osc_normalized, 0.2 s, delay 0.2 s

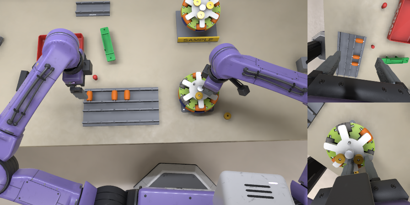R 462 -48 96, 1 0 -100, 89 -46 1, 32. L 438 365 175, 0 0 -100, 100 7 0, 94. Base. Camera 142 132 963, 29 1 -96, 5 -100 0

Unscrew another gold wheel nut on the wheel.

[0.027, 0.000, -0.002, -0.001, 0.004, 0.658, 0.57, 0.000, 0.000, 0.000, 0.000, 0.000, 0.000, -1.00, 0.000, 0.000, 0.000]
